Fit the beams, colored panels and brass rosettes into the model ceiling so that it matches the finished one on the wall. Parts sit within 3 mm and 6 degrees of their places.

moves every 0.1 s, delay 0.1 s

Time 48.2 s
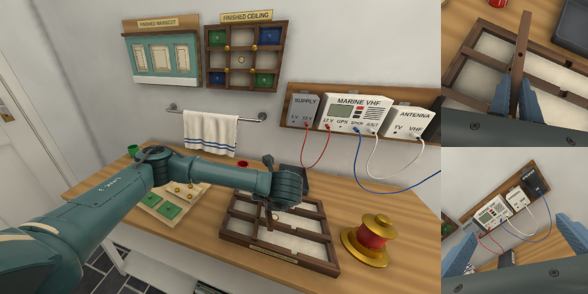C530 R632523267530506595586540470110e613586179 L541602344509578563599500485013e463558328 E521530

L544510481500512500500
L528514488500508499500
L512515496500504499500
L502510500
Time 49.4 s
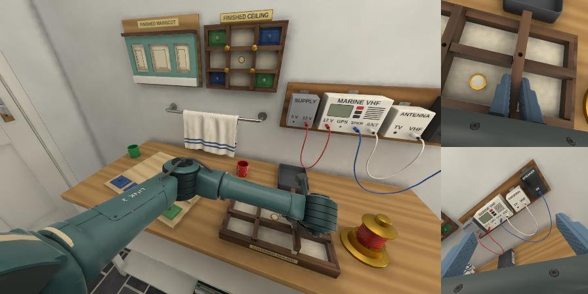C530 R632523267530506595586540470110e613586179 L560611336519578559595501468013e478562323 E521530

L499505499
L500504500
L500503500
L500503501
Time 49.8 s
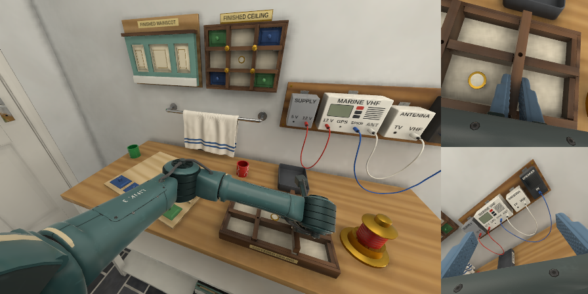C530 R632523267530506595586540470110e613586179 L560613336519579559595501468013e478563323 E521530

L500502502
L500501501501500499500
L500501500503499499500
L500502500
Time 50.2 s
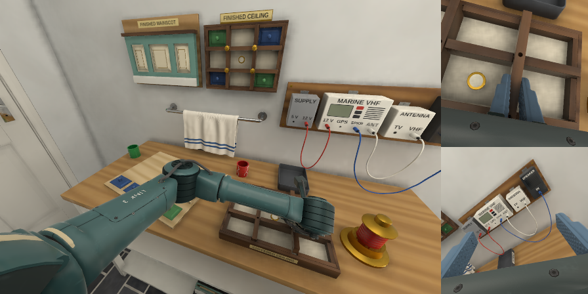C530 R632523267530506595586540470110e613586179 L560614336520578559595500468013e477564323 E521530

L499502500502500500500
L499503500
L500504500
L500504500
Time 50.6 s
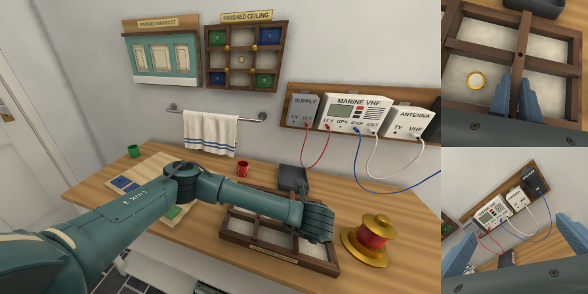C530 R632523267530506595586540470110e613586179 L560615336520576561595501468013e477565322 E521530

L500505500
L500506500
L500505500
L500503500
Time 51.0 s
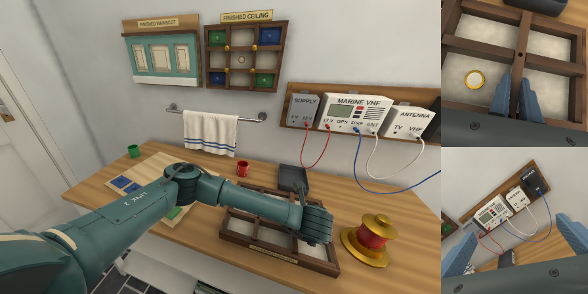C530 R632523267530506595586540470110e613586179 L560617336520576561595501468013e478566322 E521530

hold
hold
L499501500500500500510
hold
hold
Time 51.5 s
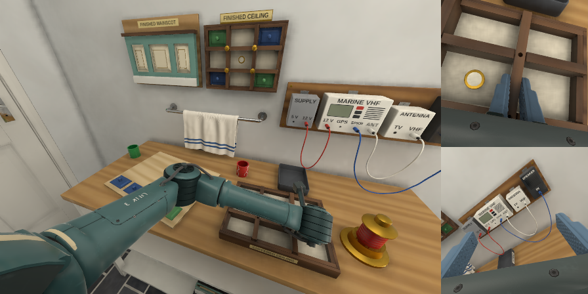C530 R632523267530506595586540470110e613586179 L560618336520576561595501468019e477566322 E521530

L501500500
L501493500
L500482500e499488504
L490474503
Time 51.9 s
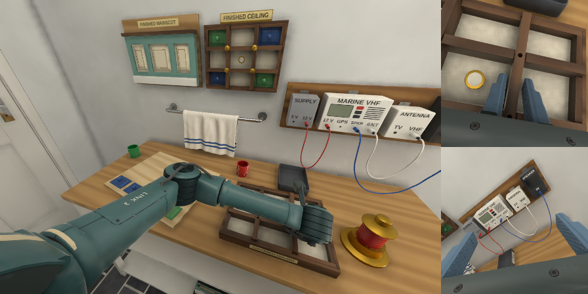C530 R632523267530506595586540470110e613586179 L560616336520576561595501468023e478566322 E521530

L473472508500499500500
L457476514
L446483517500499500500
L441488518500498500500
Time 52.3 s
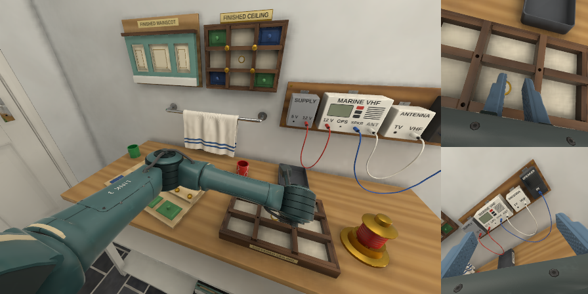C530 R632523267530506595586540470110e613586179 L547605340520576561595500468023e467559327 E521530

L439492519
L439495519e437491499
L439496519499499500500e436489493
L439496519499498501500e437492487
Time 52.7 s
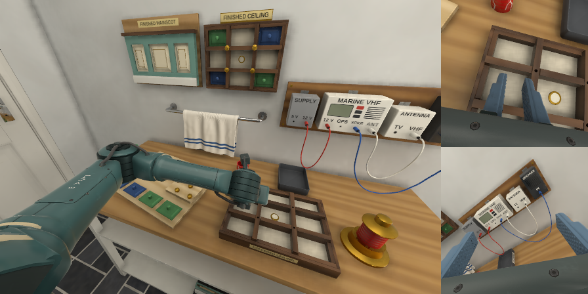C530 R632523267530506595586540470110e613586179 L520601348519576561595500470023e440556329 E521530

L439497519500498501500e437493481
L439499519e440492475
L439499519500499500500e442492469
L439499518500498500500e446490465
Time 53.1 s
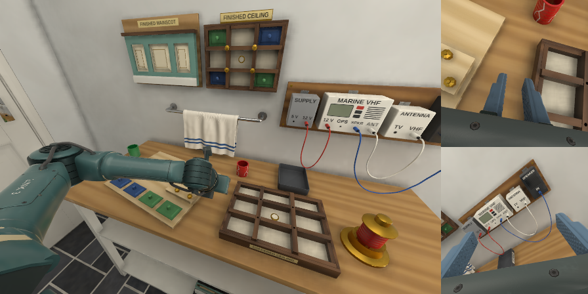C530 R632523267530506595586540470110e613586179 L494600356518577562596500472023e413552321 E521530

L439500518
L439500519500499500500
L438500519499498500500
L438500519
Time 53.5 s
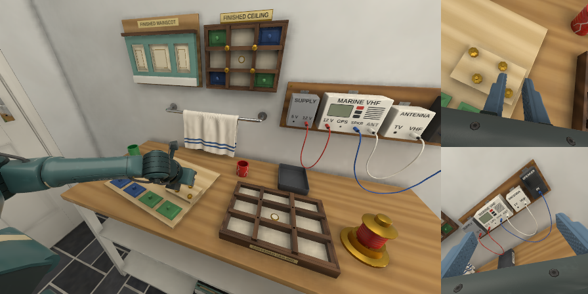C530 R632523267530506595586540470110e613586179 L467600364517577562596500474023e391549304 E521530

L439501519
L439502519500499501500
L439502518500498501500
L439502518500498500500
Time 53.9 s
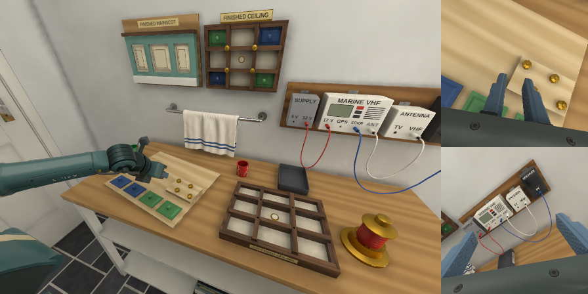C530 R632523267530506595586540470110e613586179 L441600371515578561597500476023e380546288 E521530

L439502519
L439503519500499500500
L439504518
L441504517500499501500
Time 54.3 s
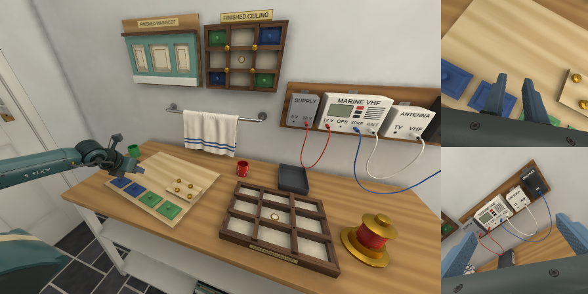C530 R632523267530506595586540470110e613586179 L414602379515578561597499478023e376544279 E521530

L444505517500498501500
L454506515
L466507511
L479506506
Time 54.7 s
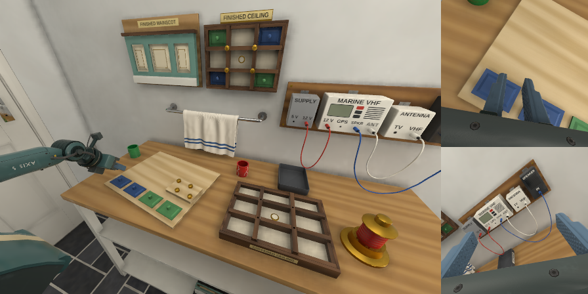C530 R632523267530506595586540470110e613586179 L392604386513578562598500479023e376544279 E521530

L491503502
hold
hold
hold
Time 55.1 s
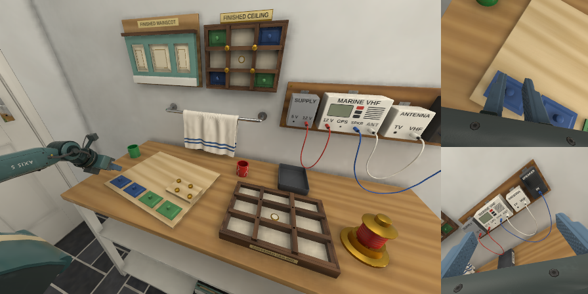C530 R632523267530506595586540470110e613586179 L388605387513578562598500479023e377544281 E521530

hold
hold
L501501500
hold
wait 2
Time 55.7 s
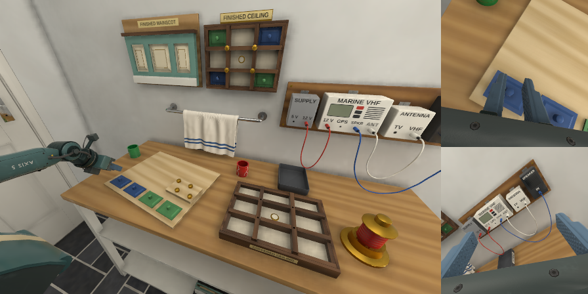C530 R632523267530506595586540470110e613586179 L388605387513578562598500479023e377544281 E521530

L500509499
L500519498500499500500
L500523498
L500520499
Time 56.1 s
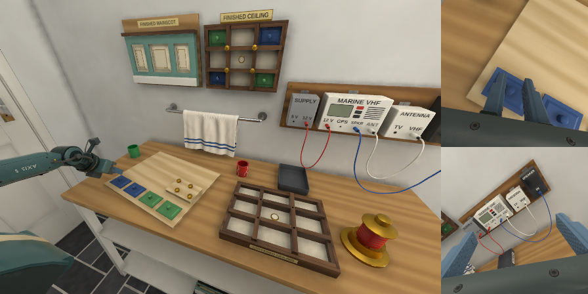C530 R632523267530506595586540470110e613586179 L388611386512578562598500480023e377545281 E521530

L499518500
L500516500
L500509500
hold
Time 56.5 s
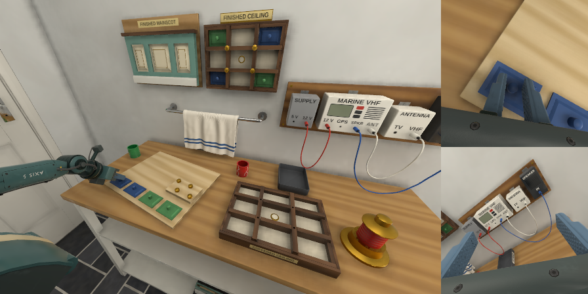C530 R632523267530506595586540470110e613586179 L388618386512578562598500480023e378546283 E521530

L500500500
L500500500500500500477
hold
hold
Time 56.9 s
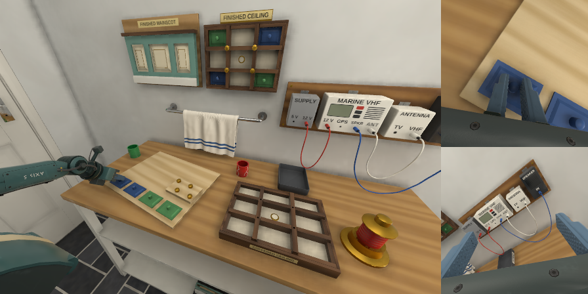C530 R632523267530506595586540470110e613586179 L388618386512578562598500480014e378546284 E521530

hold
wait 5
L500499500
hold
hold
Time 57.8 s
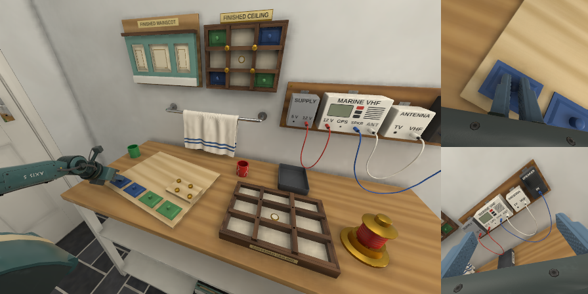C530 R632523267530506595586540470110e613586179 L388618386512578562598500480012e378546284 E521530

hold
L500487501
L504473501
L519465503
L537465507500499500500
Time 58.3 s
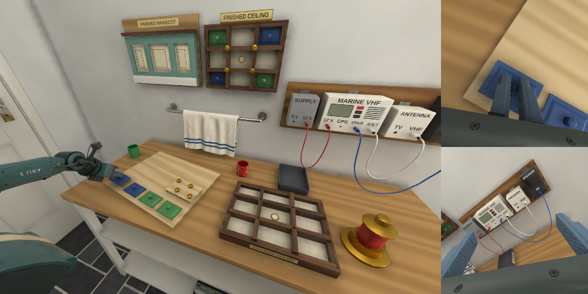C530 R632523267530506595586540470110e613586179 L389612386512578562598500480012e377545282 E521530

L551471509499498500500
L560479508500498500500
L564485505500498500500
L565489501500497499500
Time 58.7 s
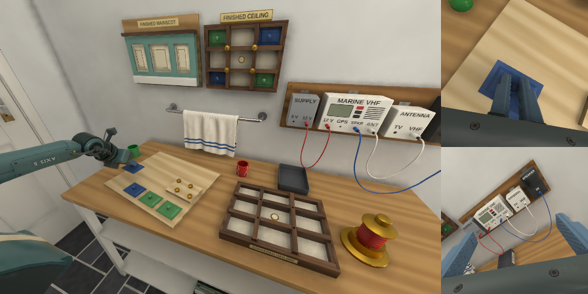C530 R632523267530506595586540470110e613586179 L409600390511578562598501482012e379545286 E521530

L565492497500497499500
L565495493500498500500e517505527
L565497488500498500500e520504528
L564498484500497499500e522504528
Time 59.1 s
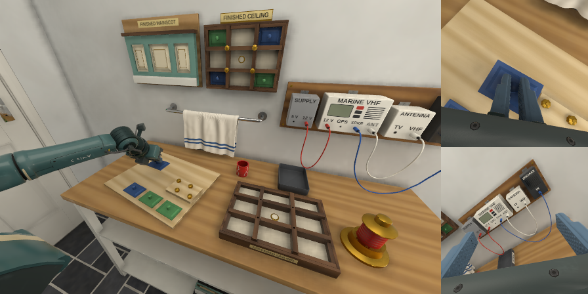C530 R632523267530506595586540470110e613586179 L437596389508578562599500486012e385548297 E521530

L562499479500497499500e525505528
L561500475500498500500e528507528
L559502470500498500500e532508528
L556503466500497500500e534507527
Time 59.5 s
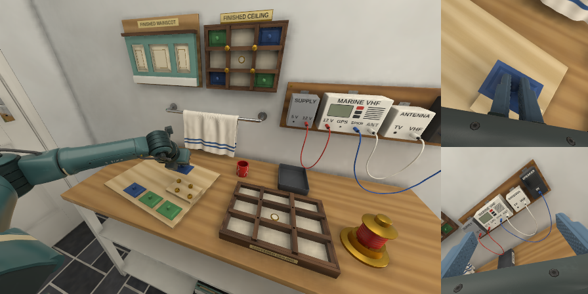C530 R632523267530506595586540470110e613586179 L464595380506578563599500490012e396550309 E521530

L553504463500497500500e537507526
L552505460499498500500e542508525
L549506456499498499500e545509522
L546506453500498500500
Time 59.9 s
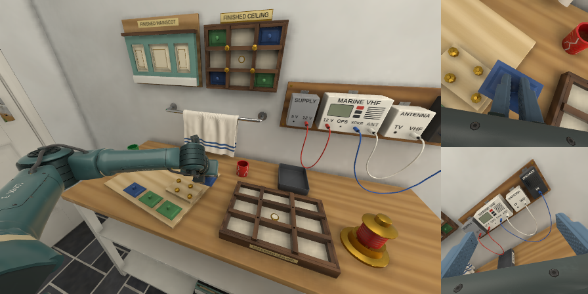C530 R632523267530506595586540470110e613586179 L488597365504578563600500494012e412553320 E521530

L543507451500498500500
L541509450499498500500e555509513
L536511453499498500500e555495511
L530512459500498500500e552485508
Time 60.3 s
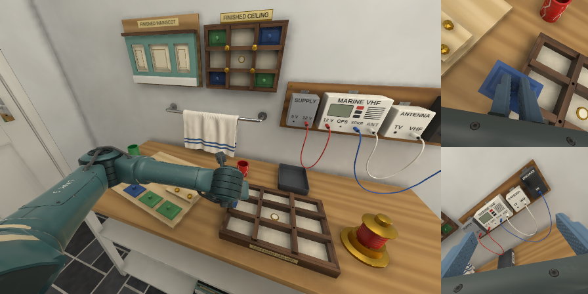C530 R632523267530506595586540470110e613586179 L507600344502578563600500497012e434558328 E521530

L518515474e535485504
L508517488e518491501
L502511496e506497500
L500504499e501499500
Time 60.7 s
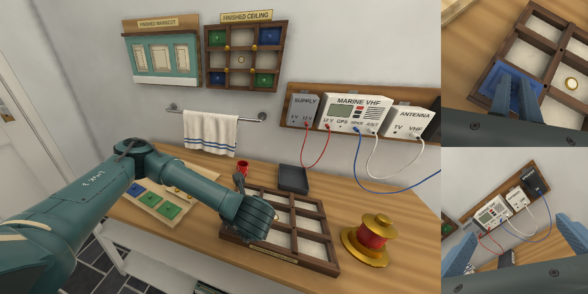C530 R632523267530506595586540470110e613586179 L516606332501577563600500499012e450553330 E521530

hold
hold
hold
L500503500
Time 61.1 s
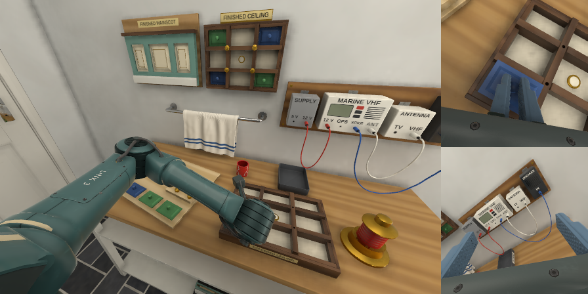C530 R632523267530506595586540470110e613586179 L516607331501578563600500499012e450553330 E521530

L499506501501499500500e501496501
L499507501e503493501
L500506500e503493501
L502505500
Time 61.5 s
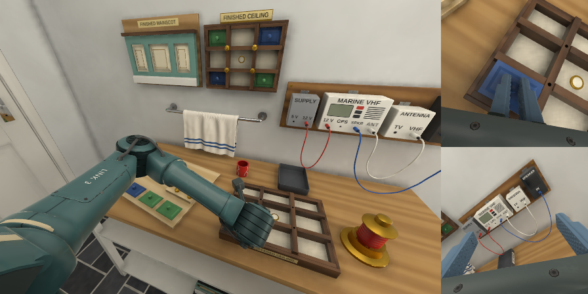C530 R632523267530506595586540470110e613586179 L516609332500577564600500499012e451551330 E521530

L503504501
L502504501
L501504501
L500504500
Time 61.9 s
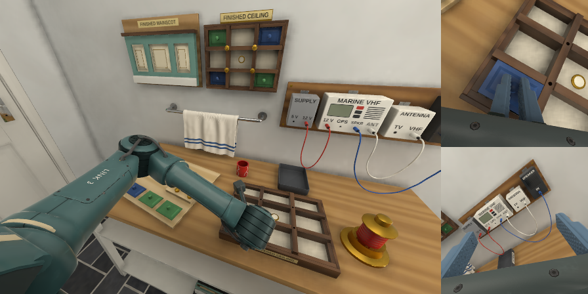C530 R632523267530506595586540470110e613586179 L517611332500577564600500499012e452551330 E521530

L500505500
L499507500
L499508500
L499508500
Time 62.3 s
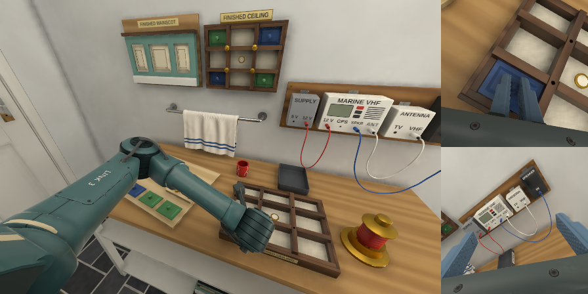C530 R632523267530506595586540470110e613586179 L516614332500577564600500499012e452552330 E521530

L500507500
hold
L500501499
hold
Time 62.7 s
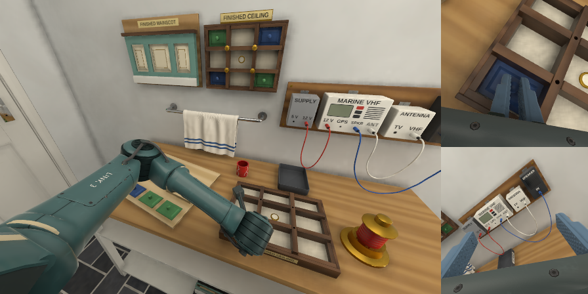C530 R632523267530506595586540470110e613586179 L516616332500577564600500499012e452554330 E521530

hold
L500501500499500500511
hold
hold
hold
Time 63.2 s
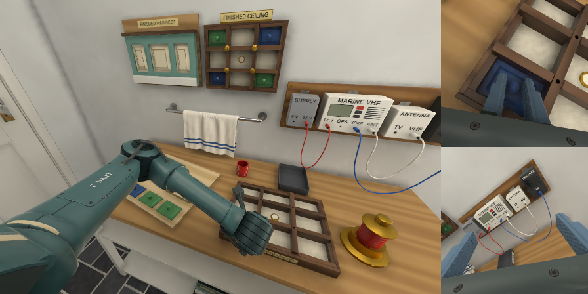C530 R632523267530506595586540470110e613586179 L516616332500577563600500499023e452554330 E521530

L500493500
L500482500
L493473507501502500500
L483471520501505500500
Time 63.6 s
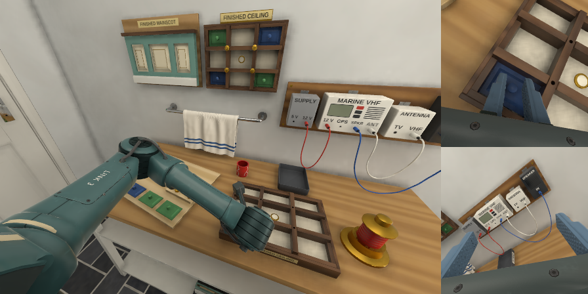C530 R632523267530506595586540470110e613586179 L516611332501577563600500499023e452552330 E521530

L471475531500508500500
L462482538500510500500e432480490
L456488540500511500500e428483481
L453492540501512500500
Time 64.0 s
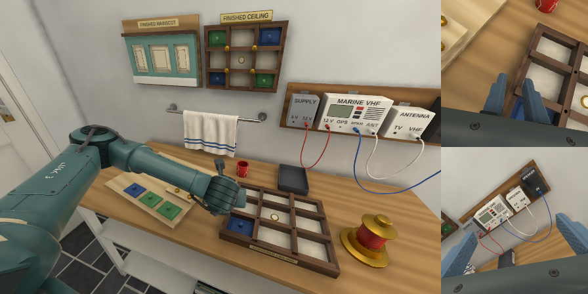C530 R632524267530506595586540470110e613586179 L503602346509577563599500487023e431545328 E521530

L451494537501512500500
L449496534501512500500
L447498531500513500500
L445499529500513500500
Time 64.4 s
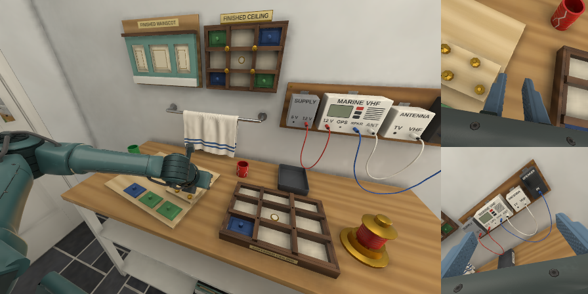C530 R632524267530506595586540470110e613586179 L481600361520577561595500469023e402542314 E521530

L443499525501513500500
L442501521501513500500
L442502517501513500500
L441503514501513501500
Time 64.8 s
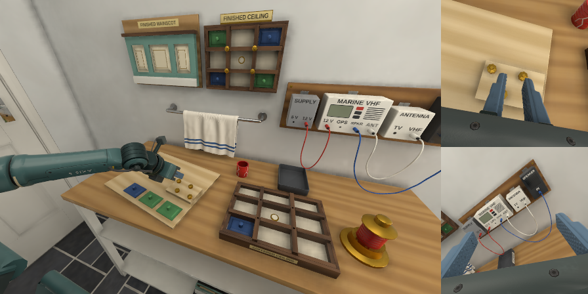C530 R632524267530506595586540470110e613586179 L456600371532576556587499451023e384544295 E521530

L439503510501513501500
L439504506500513500500
L441506502500512500500e493506480
L445507500501512500500e496506485
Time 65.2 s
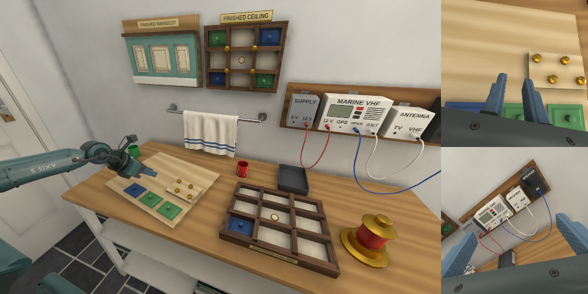C530 R632524267530506595586540470110e613586179 L430602375542576550577499436023e377545282 E521530

L454507498501510500500e498504491
L466507497500507500500e500502496
L480507498500505501500
L492504499
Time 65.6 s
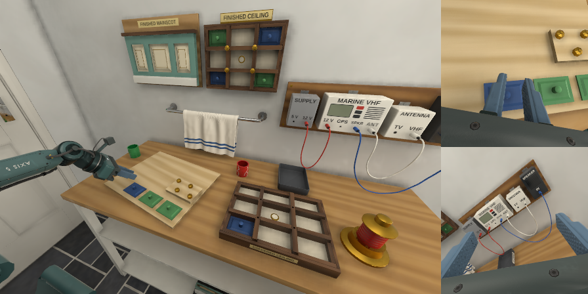C530 R632523267530506595586540470110e613586179 L412604374548576544568499427023e375547277 E521530

hold
hold
hold
L501510500
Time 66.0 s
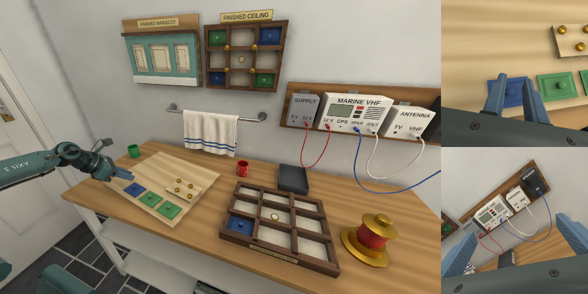C530 R632523267530506595586540470110e613586179 L411605373548576544567500426023e375547277 E521530

L501519499
L500523499499500500500
L500520500
L500518500
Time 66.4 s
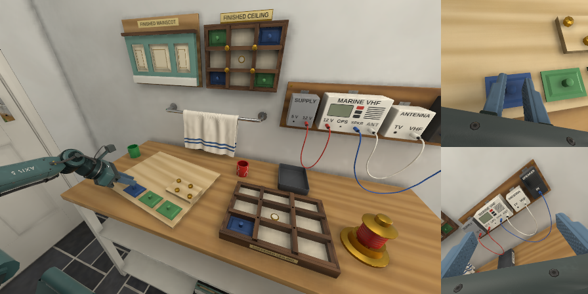C530 R632523267530506595586540470110e613586179 L411613373548576543567500426023e376547279 E521530

L501516500
L500510500
hold
hold
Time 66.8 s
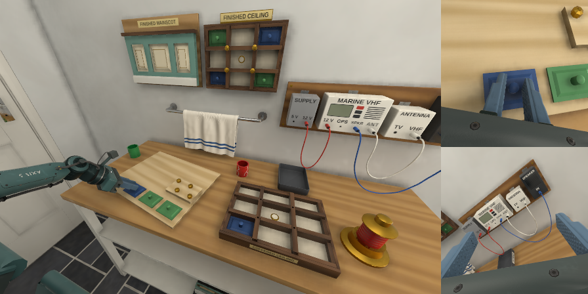C530 R632523267530506595586540470110e613586179 L411618373548576543567500426023e377547281 E521530

L500500500500500500477
hold
hold
hold
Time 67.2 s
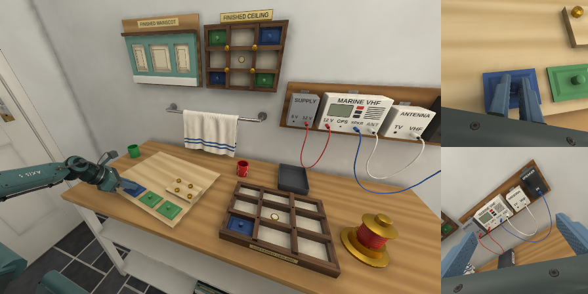C530 R632523267530506595586540470110e613586179 L411618373548576544567500426012e377547281 E521530

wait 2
L501487500
L504475499
L517467497500499500500
L534465495
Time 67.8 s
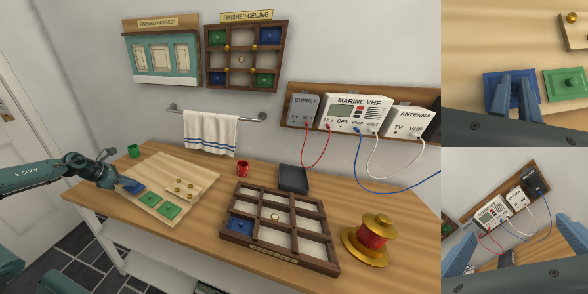C530 R632523267530506595586540470110e613586179 L412613373548576543568500426012e376547279 E521530

L547471494500499500500
L556479493500498500500
L561485492
L562488491500498499500
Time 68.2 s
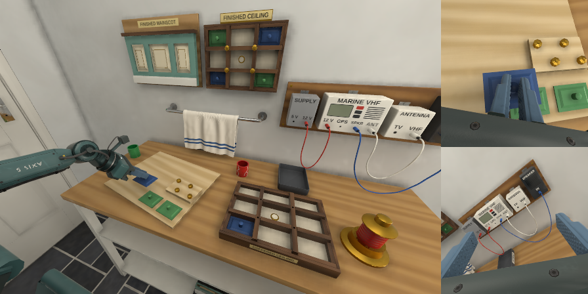C530 R632523267530506595586540470110e613586179 L430601371547576545569500428012e376546279 E521530

L562492491500498499500
L562494491500498499500
Re500500501 L562495491500498500500e519491536
L562497491500497500500
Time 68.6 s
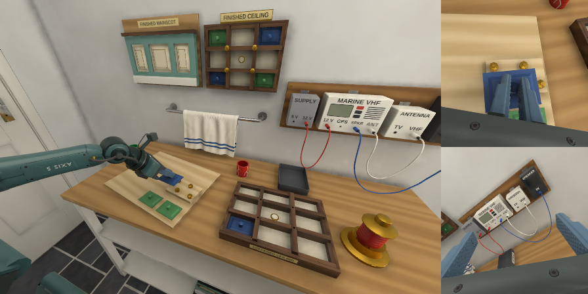C530 R632523267530506595586540470110e613586179 L457596367546576546571500429012e380545289 E521530

L562497492
L562500491499498499500
L562499491499497499500e541492541
L563500490e548493540
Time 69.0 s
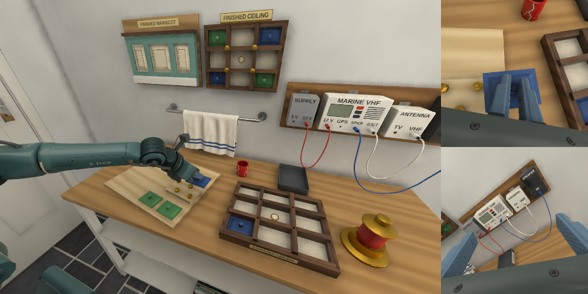C530 R632523267530506595586540470110e613586180 L484595364544576547573500431012e393541307 E521530

L562500491500498500500e551496536
L562502491500498500500e555498532
L562502491500498499500e558500527
L562502491500498499500e562503522
